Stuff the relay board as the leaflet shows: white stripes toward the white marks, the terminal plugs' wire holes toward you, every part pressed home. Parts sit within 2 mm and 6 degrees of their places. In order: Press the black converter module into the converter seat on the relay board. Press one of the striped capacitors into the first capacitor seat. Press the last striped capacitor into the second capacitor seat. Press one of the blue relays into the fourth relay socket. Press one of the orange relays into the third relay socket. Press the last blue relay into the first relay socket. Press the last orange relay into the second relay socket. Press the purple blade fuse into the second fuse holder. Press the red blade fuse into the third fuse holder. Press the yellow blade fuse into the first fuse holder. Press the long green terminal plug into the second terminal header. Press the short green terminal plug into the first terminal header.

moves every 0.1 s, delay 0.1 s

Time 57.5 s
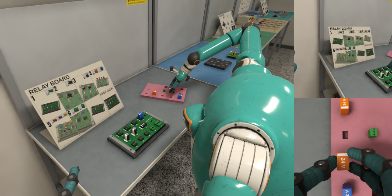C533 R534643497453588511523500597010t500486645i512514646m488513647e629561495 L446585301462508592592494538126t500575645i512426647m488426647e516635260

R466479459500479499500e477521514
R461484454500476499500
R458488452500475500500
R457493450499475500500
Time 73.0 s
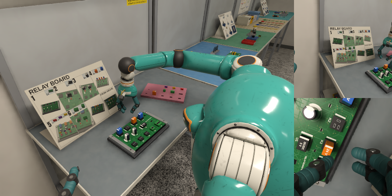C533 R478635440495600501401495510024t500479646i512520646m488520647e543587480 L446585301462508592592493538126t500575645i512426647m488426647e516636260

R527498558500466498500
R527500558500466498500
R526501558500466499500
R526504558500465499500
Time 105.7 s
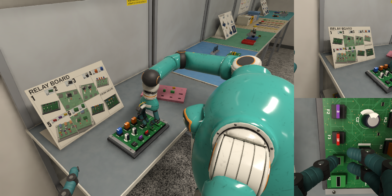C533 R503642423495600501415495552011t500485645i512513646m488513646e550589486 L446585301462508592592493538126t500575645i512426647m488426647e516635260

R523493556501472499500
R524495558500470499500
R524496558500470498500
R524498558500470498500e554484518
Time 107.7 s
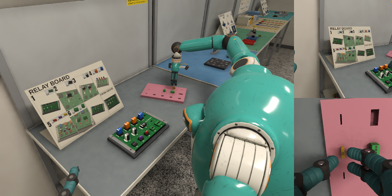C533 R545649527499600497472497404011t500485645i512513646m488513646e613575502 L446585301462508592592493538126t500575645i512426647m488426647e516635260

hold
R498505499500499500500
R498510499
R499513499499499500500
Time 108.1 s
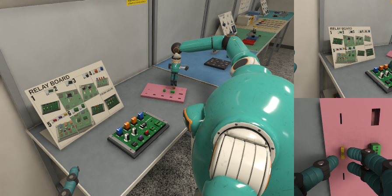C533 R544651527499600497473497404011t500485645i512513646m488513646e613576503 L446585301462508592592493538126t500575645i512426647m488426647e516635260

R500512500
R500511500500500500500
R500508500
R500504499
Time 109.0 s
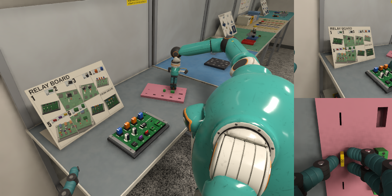C533 R544656527499600496473496404008t500487645i512512646m488512646e612578503 L446585301462508592592494538126t500575645i512426647m488426647e516635260

Rt500504500i500496500m500496500
Rt500504500i500496500m500496500
Rt500499500i500495500m500496500
Rt500502499i500499499m500499499
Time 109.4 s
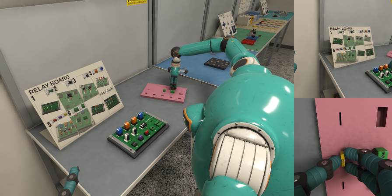C533 R544656527499600496473496404002t500490646i512509647m488509647e612578503 L446585301462508592592494538126t500575645i512426647m488426647e516635260

Rt500506497i500497498m500497498
Rt500508496
R500499500t500507497i500496498
R500496500t500506498m500496499
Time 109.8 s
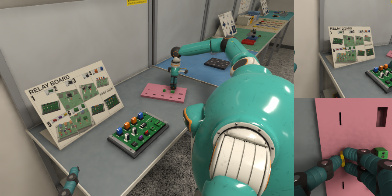C533 R544656527499600496473496404001t500491645i512508646m488509646e612578503 L446585301462508592592493538126t500575645i512426647m488426647e516635260

R500493500
R500490500
R500489500
R500489500
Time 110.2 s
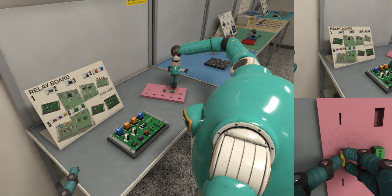C533 R544653527499600496473496404001t500491645i512508646m488509646e612577503 L446585301462508592592494538126t500575645i512426647m488426647e516635260

R500493500
hold
hold
R499495498500501500500t500507497i500495498m500495497
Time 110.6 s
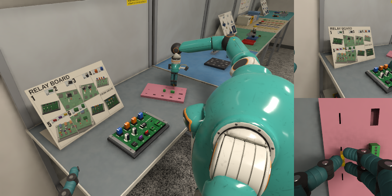C533 R544650527499600496473496404001t500491645i512508646m488509646e613576503 L446585301462508592592493538126t500575645i512426647m488426647e516635260

R497490494500503500500m500494497
R492486484500508500500t500508497
R487484471500513500500i500494498
R481485459500518500500
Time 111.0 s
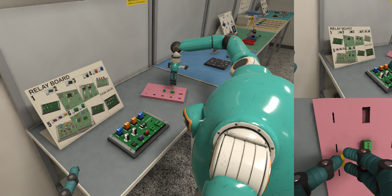C533 R541645521499600496465496407000t500491645i512508646m488508646e613574502 L446585301462508592592494538126t500575645i512426647m488426647e516635260

R477487450500523500500
R475489445500525500500e483500502
R474490443499526500500
R474492442499527500500
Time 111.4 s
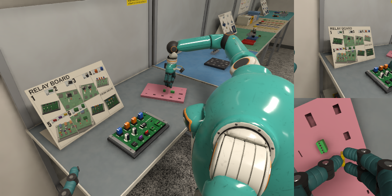C533 R531640499497600497436496424000t500491645i512508646m488508646e606574503 L446585301462508592592493538126t500575645i512426647m488426647e516635260

R474494442499527500500
R473495442500527500500
R473496442500527500500
R474498442499527501500e452509493
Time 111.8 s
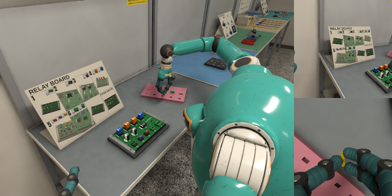C533 R520637473496600498411496455000t500491645i512508646m488508646e588580503 L446585301462508592592494538126t500575645i512426647m488426647e516635260

R474498442499527501500
R474498442500527501500
R474499442500527501500
R473501442500527501500
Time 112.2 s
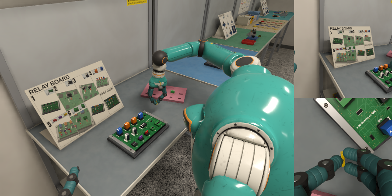C533 R509636448495600499400495494000t500491645i512508646m488508646e565584496 L446585301462508592592494538126t500575645i512426647m488426647e516635260

R473502442499527500500
R474502442499527501500
R474504442500527501500
R475506443500526501500e455502453
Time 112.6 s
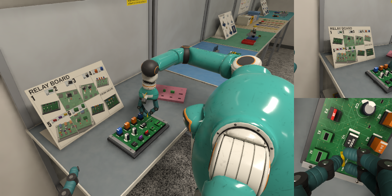C533 R497637422494600501406494534000t500491645i512508646m488508646e542587479 L446585301462508592592494538126t500575645i512426647m488426647e516635260

R476508445500525501500
R479511453500522501500
R484513463500517501500
R491515479500510501500
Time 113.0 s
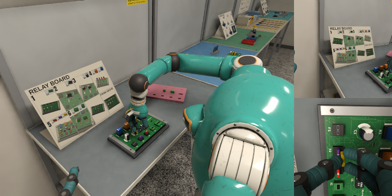C533 R487642400495600503423494564000t500491645i512508646m488508646e528589460 L446585301462508592592493538126t500575645i512426647m488426647e516635260

R496515492
R499509499
R500503500
hold
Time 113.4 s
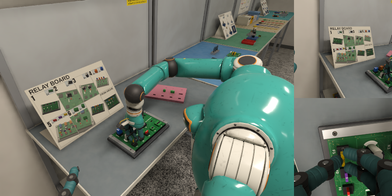C533 R485646396495600504427494568000t500491645i512508646m488508646e527592458 L446585301462508592592494538126t500575645i512426647m488426647e516635260

hold
R499502501499499501500
R498504501499498502500
R499505501
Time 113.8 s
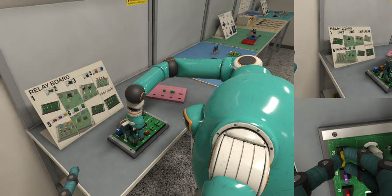C533 R485647396493600502426493567000t500491645i512508646m488508646e528592459 L446585301462508592592494538126t500575645i512426647m488426647e516635260

R500504501500499501500
R501504501
R501504500
R500503500
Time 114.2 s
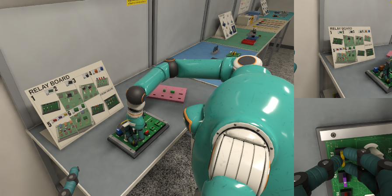C533 R485649396492600502426492567000t500491645i512508646m488509646e528593459 L446585301462508592592494538126t500575645i512426647m488426647e516635260

R500503500
hold
hold
R500503500t500509496i500492497m500493498
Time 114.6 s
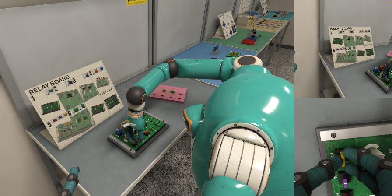C533 R485649396492600502426492567000t500491645i512508646m488509646e528593459 L446585301462508592592493538126t500575645i512426647m488426647e516635260

R500504500t500514493i500488495m500489496
R500507500t500515492i500488494
R500509500t500515492i500488494m500488495
R500509500
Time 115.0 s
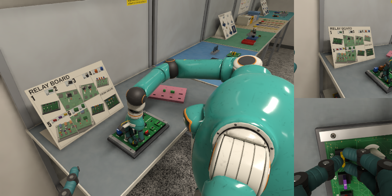C533 R485650396492600502426492567000t500492644i512508646m488508646e528594459 L446585301462508592592494538126t500575645i512426647m488426647e516635260

R500510500500500499500
hold
hold
R500503500
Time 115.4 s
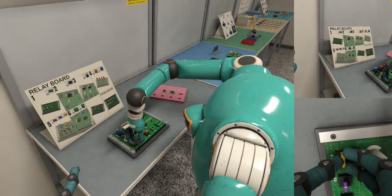C533 R485651396492600502426493567000t500492644i512508646m488508646e528595459 L446585301462508592592493538126t500575645i512426647m488426647e516636260

R500501501t500511495i500490496m500491496
R500500500t500504499i500497499m500497499
Rt500499500i500501500m500501500
R500501500t500498500i500502500m500502500
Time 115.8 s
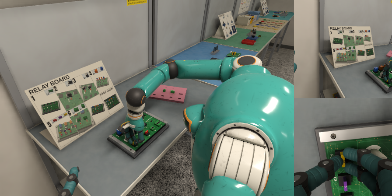C533 R485651396493600502426493567001t500491645i512509646m488509646e528594459 L446585301462508592592493538126t500575645i512426647m488426647e516636260

Rt500498500i500503500m500503500
Ri500502500m500502500
hold
hold
R500499500
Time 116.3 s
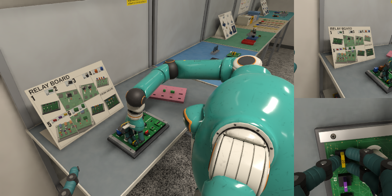C533 R485651396493600502426493567006t500489645i512512646m488512646e528595459 L446585301462508592592494538126t500575645i512426647m488426647e516635260

R500493500
R501485502500499500500t500497500i500503500m500503500
R504482509500496500500t500492500i500507500m500507500
R509482519500491499500t500492500
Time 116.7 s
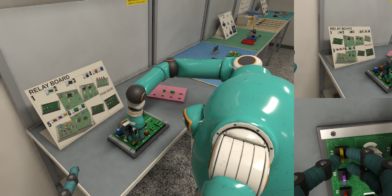C533 R486646398492600502424493565011t500486645i512514646m488514646e529592461 L446585301462508592592494538126t500575645i512426647m488426647e516635260

R516484533501484499500e518487531
R522487546501478499500t500497501i500503501e527487541
R526491554501474498500
R528494557501471497500
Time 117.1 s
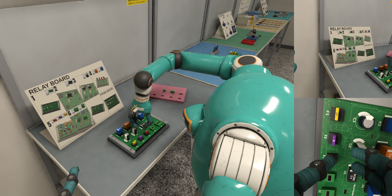C533 R495640417493600501408493538022t500480646i512519647m488519646e540587478 L446585301462508592592493538126t500575645i512426647m488426647e516636260

R528494559501470498500m500501500
R528496559500471498500
R529498559500471498500
R528499559501470498500
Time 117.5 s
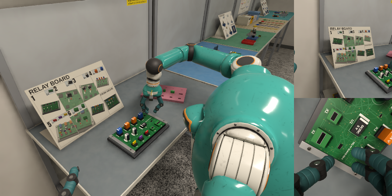C533 R507638443494600499400494495023t500480646i512519647m488520646e564584495 L446585301462508592592494538126t500575645i512426647m488426647e516635260

R528500559501470498500
R528501559500470499500
R529502559500470499500e556485511
R529503559500470499500e551483506
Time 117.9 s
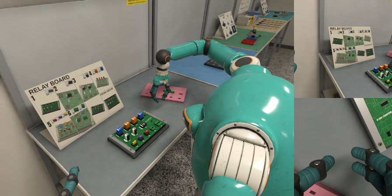C533 R520638469496600498413496452023t500480646i512519647m488520646e589579503 L446585301462508592592494538126t500575645i512426647m488426647e516635260

R528504559500470499500
R528507559500470499500
R528507558500470500500
R528509556500471500500
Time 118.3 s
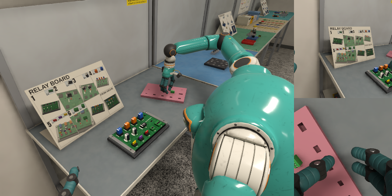C533 R532641495498600497442496419023t500480646i512519647m488520646e607573503 L446585301462508592592493538126t500575645i512426647m488426647e516635260

R525512550500474500500
R520515541500479500500
R512516526500487500500
R506515512501493500500
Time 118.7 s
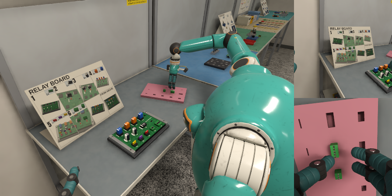C533 R541647512498600496469496405023t500480646i512519647m488520646e614573502 L446585301462508592592494538126t500575645i512426647m488426647e516635260

R502510504
hold
hold
hold
R498505499
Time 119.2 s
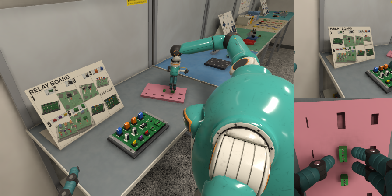C533 R541649514499600497472497404023t500480646i512519647m488520646e614574502 L446585301462508592592494538126t500575645i512426647m488426647e516635260

R496510500500499499500
R497513500
R499512500
R501510500
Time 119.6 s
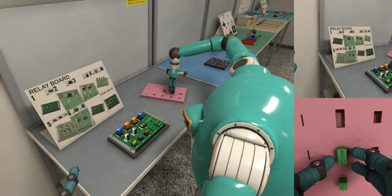C533 R540654513500600497473497404023t500480646i512519647m488520646e612577503 L446585301462508592592493538126t500575645i512426647m488426647e516635260

R501507500
hold
R499501500
Rt500505500i500495500m500497501
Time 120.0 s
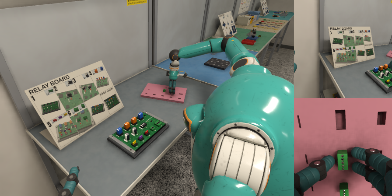C533 R540656513500600497472497404023t500480646i512519647m488520646e612578503 L446585301462508592592494538126t500575645i512426647m488426647e516635260

Rt500506500i500494500m500496501
Rt500506500i500494500m500495500
Rt500506500i500494500m500494500
Rt500501500i500494500m500494500
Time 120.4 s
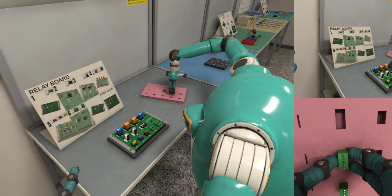C533 R540656513500600497472497404012t500486646i512514647m488515647e611578503 L446585301462508592592494538126t500575645i512426647m488426647e516635260

Ri500499499m500494499
Rt500505498i500496498m500497499
Rt500511496i500494497m500496498
Rt500515494i500491497m500494497
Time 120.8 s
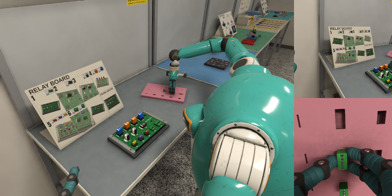C533 R540656513500600497472497404010t500486646i512513647m488513647e611578503 L446585301462508592592493538126t500575645i512426647m488426647e516635260

Rm500492496
Ri500490496
R500498500t500512495
R500496500
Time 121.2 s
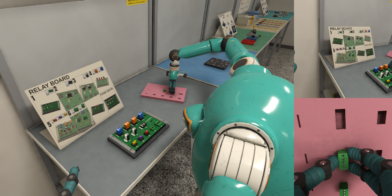C533 R540656513500600497472497404009t500487646i512513647m488513647e611577503 L446585301462508592592493538126t500575645i512426647m488426647e516635260

R500493500
R500490500
R500488500
R500489500
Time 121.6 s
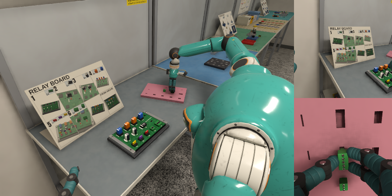C533 R540652513499600497473497404009t500487646i512513647m488513647e612576503 L446585301462508592592494538126t500575645i512426647m488426647e516635260

R500493500
hold
hold
hold
R500495498500501500500
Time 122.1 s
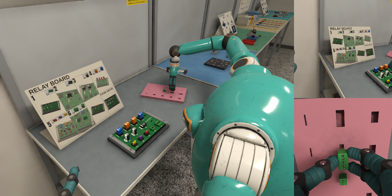C533 R540650513500600497472497404009t500487646i512513647m488513647e612575503 L446585301462508592592493538126t500575645i512426647m488426647e516635260

R498489495500504500500
R494483485500511500500
R490480472500519500500e498489499
R486481458500529500500e493492500
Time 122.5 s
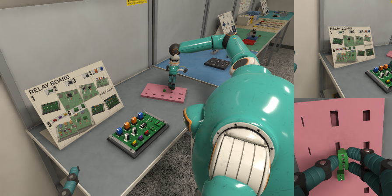C533 R538644509499600497461497408009t500487646i512513647m488513647e612572502 L446585301462508592592494538126t500575645i512426647m488426647e516635260

R482483448500536500500
R481488444500539500500
R481490444501540500500
R482494444500540500500
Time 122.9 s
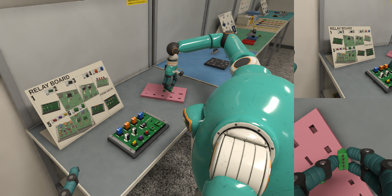C533 R531638486497600498420497441009t500487646i512513647m488513647e604573503 L446585301462508592592493538126t500575645i512426647m488426647e516635260

R481496444500540500500
R481497444500540500500
R481499444500540500500e451509494
R481502444500540500500
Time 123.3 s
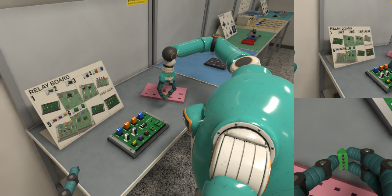C533 R523636461497600500400497496009t500487646i512513647m488513647e584578502 L446585301462508592592493538126t500575645i512426647m488426647e516635260

R481505444500541501500
R482509446500538501500
R485514454500533500500
R489517466500525500500
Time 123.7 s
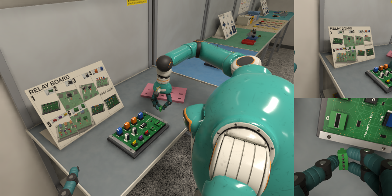C533 R515639437497600502414497551009t500487646i512513647m488513647e561585494 L446585301462508592592493538126t500575645i512426647m488426647e516635260

R495517483500513501500
R499514495499504501500
R500508499499501500500
R500502500
